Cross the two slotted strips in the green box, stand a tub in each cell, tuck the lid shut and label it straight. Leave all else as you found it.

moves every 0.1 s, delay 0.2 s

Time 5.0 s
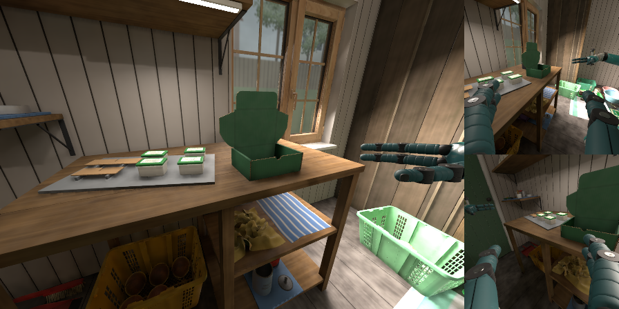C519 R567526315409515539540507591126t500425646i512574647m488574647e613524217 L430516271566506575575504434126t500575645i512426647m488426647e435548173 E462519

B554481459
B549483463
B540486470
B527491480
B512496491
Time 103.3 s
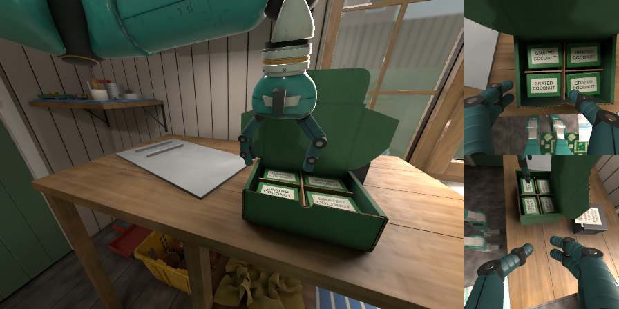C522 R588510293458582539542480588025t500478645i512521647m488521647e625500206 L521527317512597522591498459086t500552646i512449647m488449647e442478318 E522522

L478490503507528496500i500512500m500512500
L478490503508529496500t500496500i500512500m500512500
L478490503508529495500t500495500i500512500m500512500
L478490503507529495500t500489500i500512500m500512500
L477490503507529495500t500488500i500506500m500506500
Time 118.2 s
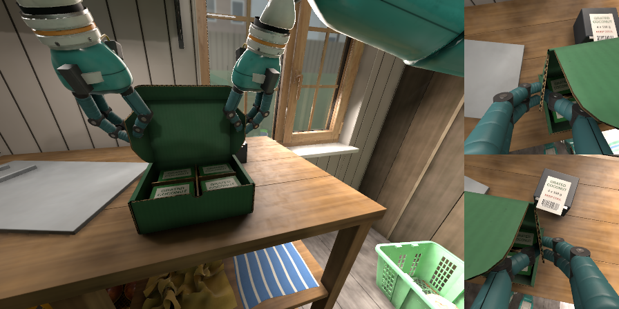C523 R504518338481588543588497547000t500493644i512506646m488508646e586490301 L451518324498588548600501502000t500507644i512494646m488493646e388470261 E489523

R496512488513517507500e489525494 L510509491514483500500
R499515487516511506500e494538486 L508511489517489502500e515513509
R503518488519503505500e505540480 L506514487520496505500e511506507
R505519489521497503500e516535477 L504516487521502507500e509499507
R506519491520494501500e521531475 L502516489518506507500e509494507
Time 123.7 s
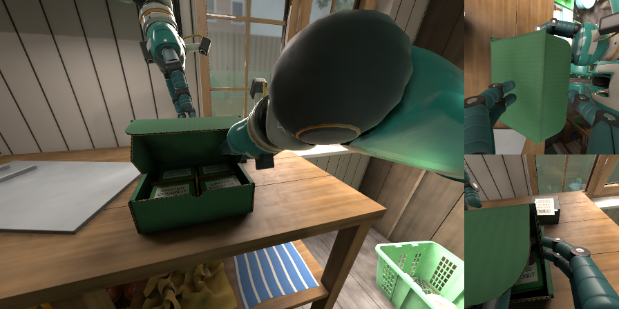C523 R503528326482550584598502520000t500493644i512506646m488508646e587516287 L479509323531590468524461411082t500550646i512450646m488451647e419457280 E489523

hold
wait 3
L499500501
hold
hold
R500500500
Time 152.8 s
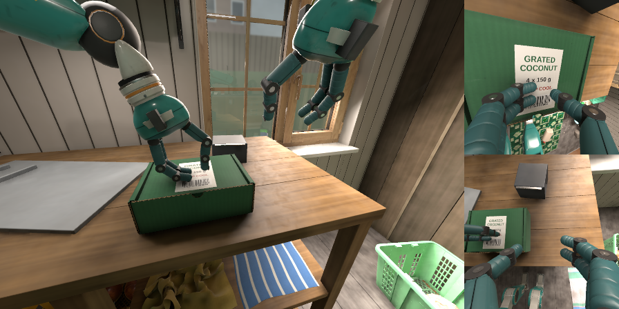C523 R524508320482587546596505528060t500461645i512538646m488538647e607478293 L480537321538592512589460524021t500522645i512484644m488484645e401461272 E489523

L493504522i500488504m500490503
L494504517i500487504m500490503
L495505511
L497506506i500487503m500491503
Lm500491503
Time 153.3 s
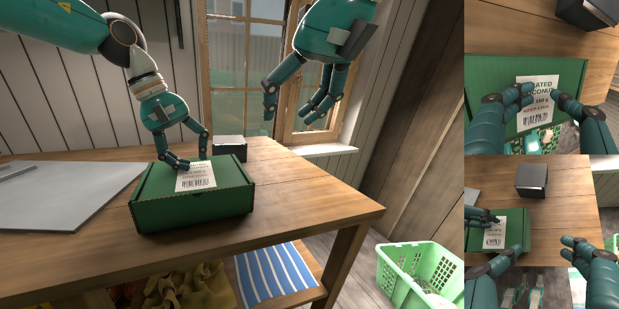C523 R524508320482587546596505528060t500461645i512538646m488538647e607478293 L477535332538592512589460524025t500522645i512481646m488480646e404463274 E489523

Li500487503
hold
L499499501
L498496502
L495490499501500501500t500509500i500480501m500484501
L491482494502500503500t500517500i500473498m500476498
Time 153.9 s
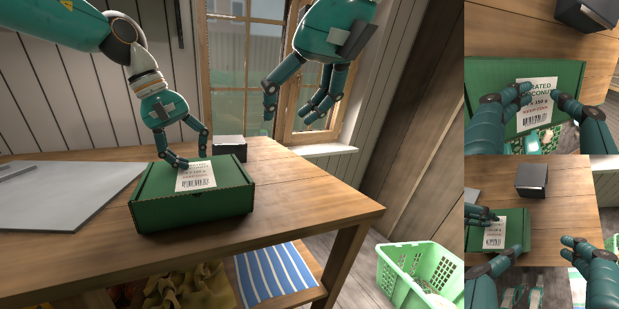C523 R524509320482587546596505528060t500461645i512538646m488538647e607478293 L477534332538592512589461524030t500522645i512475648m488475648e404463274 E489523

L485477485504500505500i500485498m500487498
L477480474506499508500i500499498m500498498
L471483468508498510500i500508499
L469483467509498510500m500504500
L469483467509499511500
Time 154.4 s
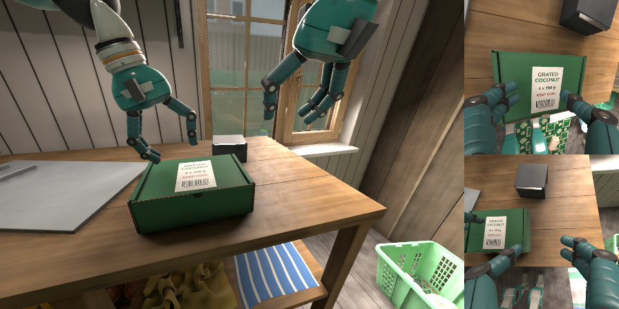C523 R524508320482587546596505528060t500461645i512538646m488538647e607478293 L468525324528594519592468522064t500538645i512456647m488459647e397454268 E489523

L469484467508499511500
L469484467508498511500m500501500e481479470
L469484467508498511500
L473485471507499510500
L479489477505499507500
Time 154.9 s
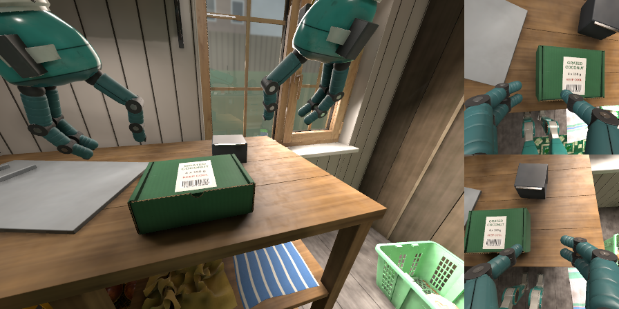C523 R524508320482587546596505528060t500461645i512538646m488538647e607478293 L451516306509593536596483521060t500539645i512461646m488462647e385442252 E489523

L487493486503499505500
L494498494
L499500499500500501500
hold
hold
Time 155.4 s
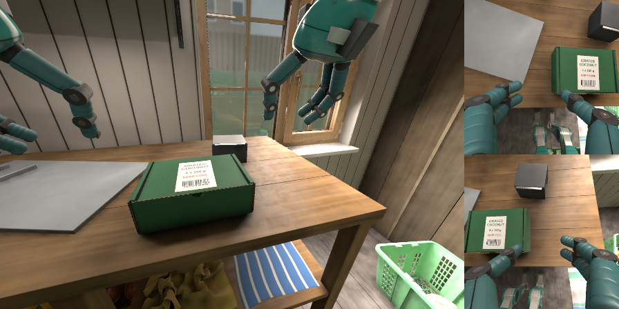C523 R524508320482587546596505528060t500461645i512538646m488538647e607478293 L443512298499590543597491521060t500539645i512461646m488462647e379438242 E489523

hold
hold
hold
hold
hold
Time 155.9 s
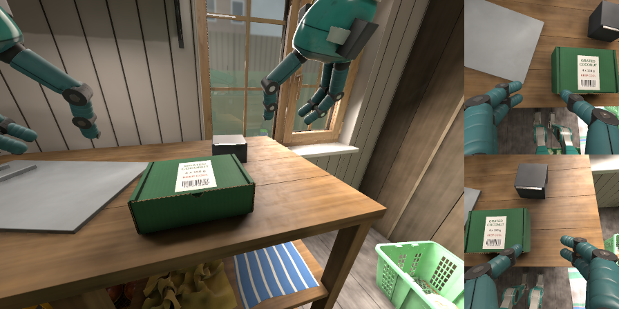C523 R524508320482587546596505528060t500461645i512538646m488538647e607478293 L443512298499591543597491521060t500539645i512461646m488462647e379438242 E489523

hold
hold
hold
hold
hold
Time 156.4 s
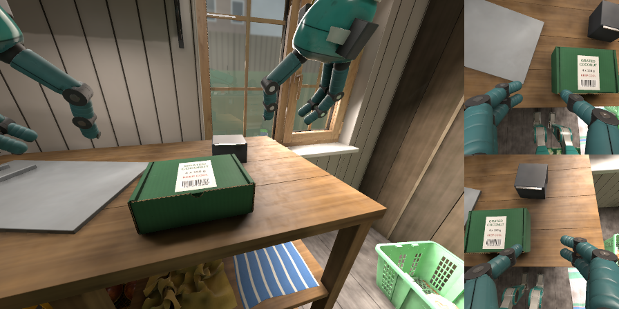C523 R524508320482587546596505528060t500461645i512538646m488538647e607478293 L443512298499591542597491521060t500539645i512461646m488462647e379438242 E489523

done
